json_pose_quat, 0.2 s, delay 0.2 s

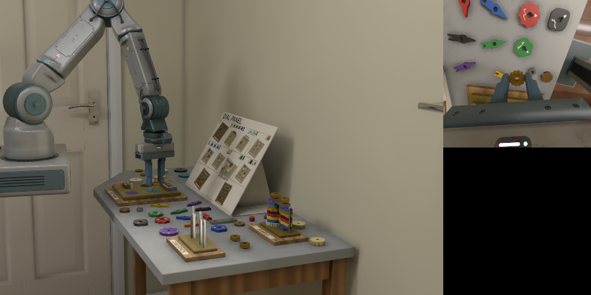R 421 -75 96, 0 0 -100, -94 -33 0, 28. Base. Camera 123 -1797 513, 28 94 -18, 96 -28 1
{"arm": {"position": [0.421, -0.075, 0.096], "rotation": [0.001, 0.817, -0.577, 0.000], "gripper": 0.028}, "base": [0.000, 0.000, 0.000]}

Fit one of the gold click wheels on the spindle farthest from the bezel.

{"arm": {"position": [0.378, 0.038, 0.099], "rotation": [-0.002, 0.826, -0.564, -0.002], "gripper": 0.001}}
